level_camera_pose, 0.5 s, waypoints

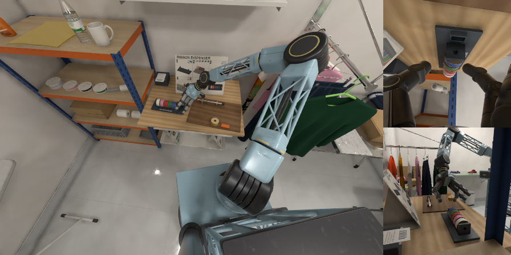R -69 741 740, -62 77 15, -18 4 -98, 61, tips 0 -44 176, 30 122 159, 0 41 178, -30 124 157. Base. Camera 846, 0 84 54, 100 0 0
R483685435438577515482504402061t500500500i500500500m500500500r500500500 B500500500

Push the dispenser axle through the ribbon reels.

R511688439464593510479502402029t500516499i500501499m500481498r500498502
